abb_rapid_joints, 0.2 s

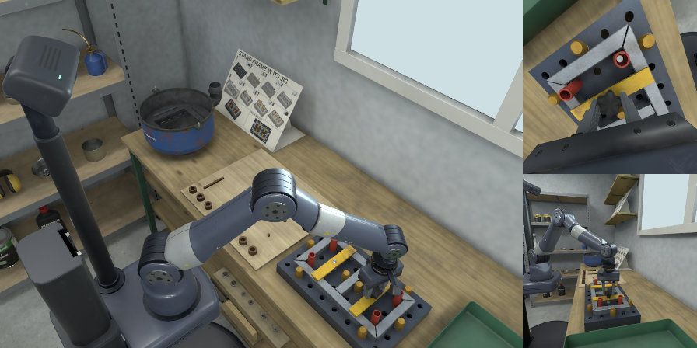R joints 39 55 60 0 65 -115, 508 -358 102, 0 0 -100, -97 24 0, 38. Torso joints 463. Base. Camera -157 -660 1169, 46 56 -68, 78 -63 1
MoveAbsJ [38.7,54.6,60.1,0.0,65.1,-114.7], vmax, fine, tool0;
g_MoveTo 38.1;
Set_torso [463.4];
Set_base [0.0,0.0,0.0];

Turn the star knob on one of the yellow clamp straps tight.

MoveAbsJ [38.7,54.6,60.1,-0.1,65.2,-85.8], vmax, fine, tool0;
g_MoveTo 28.7;
Set_base [0.0,-0.2,0.0];
